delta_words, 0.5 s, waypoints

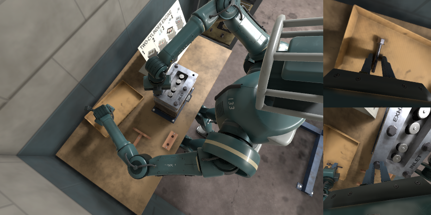R -22 674 302, 0 100 -1, 100 0 5, 16. L -327 878 238, -24 96 17, 52 -2 85, 26. Base. Camera 898, -1 95 32, 100 1 0

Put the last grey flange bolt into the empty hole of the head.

R down 1 cw 24 close 16 L right 0 B500500500
